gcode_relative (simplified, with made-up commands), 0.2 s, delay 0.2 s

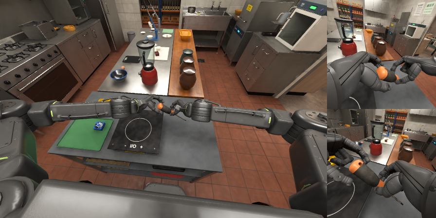R 480 0 261, 0 55 -83, 100 -1 0, 20, tips 13 21 104, 19 53 105, 6 54 105, -8 36 47, -18 35 43. L 473 55 299, 4 -76 -65, -100 -3 -3, 53, tips 13 -7 105, 20 -72 106, 5 -72 105, -8 -34 56, -18 -33 50. Base. Head 6 51. Camera 130 8 720, 62 6 -78, 10 -99 0

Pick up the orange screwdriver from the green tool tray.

T1 G91 G1 X0.0 Y0.0 Z0.0 A0.0 B0.0 C0.0 S5.0
T2 G91 G1 X0.4 Y-0.9 Z-0.7 A0.0 B0.0 C0.0 S52.9
